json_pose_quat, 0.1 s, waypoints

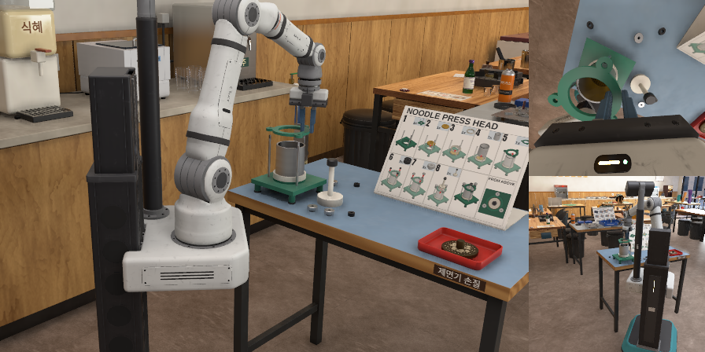R 379 349 213, 0 0 -100, 95 -30 0, 17. Base. Camera 49 -1415 656, 11 94 -32, 99 -11 3
{"arm": {"position": [0.379, 0.349, 0.213], "rotation": [0.001, -0.808, -0.590, 0.000], "gripper": 0.017}, "base": [0.000, 0.000, 0.000]}

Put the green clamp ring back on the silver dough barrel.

{"arm": {"position": [0.379, 0.354, 0.203], "rotation": [0.002, -0.809, -0.588, 0.003], "gripper": 0.000}}
